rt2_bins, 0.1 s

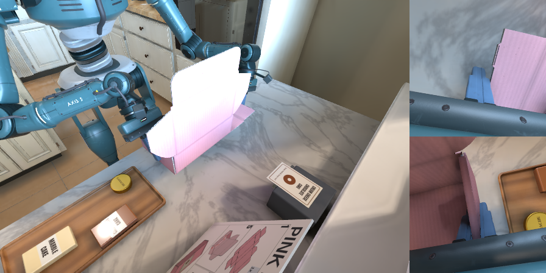R 476 -87 85, 58 1 -82, 0 -100 -1, 9. L 466 308 31, 16 -30 -94, -3 -95 30, 0. Base. Camera 822 -269 511, -50 52 -69, 72 70 1

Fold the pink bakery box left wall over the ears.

0 128 128 128 128 128 128 255 128 128 128 128 128 128 254 128 127 128
